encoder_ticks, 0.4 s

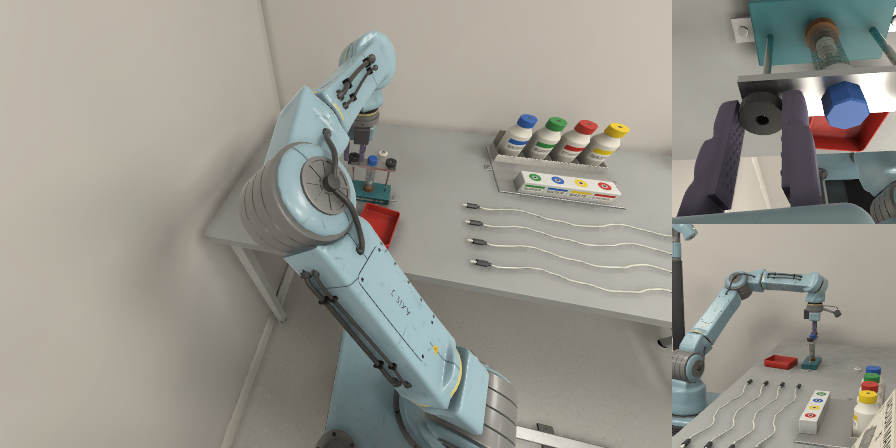R joints -74 46 -85 87 12 107 128, 502 245 125, 1 0 -100, 15 -99 1, 24. Torso joints 369. Camera 12 200 489, 60 12 -79, 20 -98 0
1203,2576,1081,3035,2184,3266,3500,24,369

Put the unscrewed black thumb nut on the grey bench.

1270,2464,1293,3008,2099,3146,3068,16,369
